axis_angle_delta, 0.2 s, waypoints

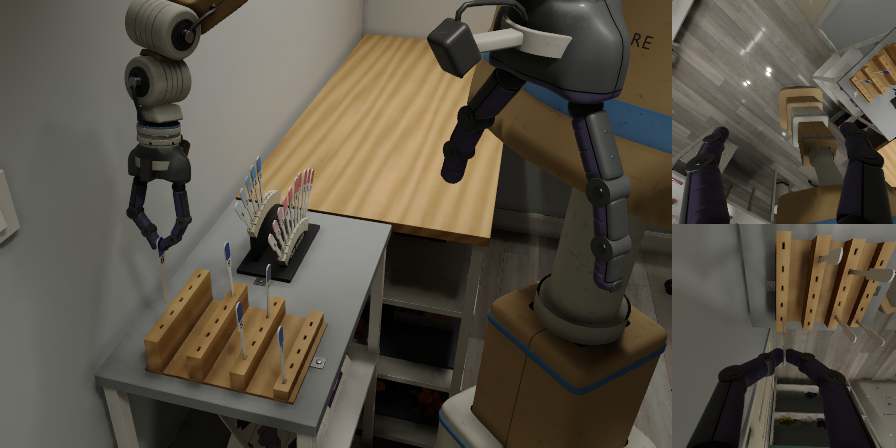R 490 -376 216, 17 16 -97, -70 71 -1, 0, tips 0 -6 145, 0 7 146. L 369 178 536, 0 0 -100, 0 -100 0, 126, tips 0 75 146, 0 -74 147. Base. Camera 672 441 770, -43 -72 -54, -87 50 2

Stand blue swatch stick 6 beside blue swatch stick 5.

right position: -4.6 -2.4 1.0; rotation: 0.94 0.32 0.12 0.5; thumb: 0.0 1.4 -0.7; index: 0.0 -2.2 -1.2
left position: 0.0 -0.1 0.0; rotation: -0.18 -0.98 0.00 0.1
base: 0.0 0.0 0.0
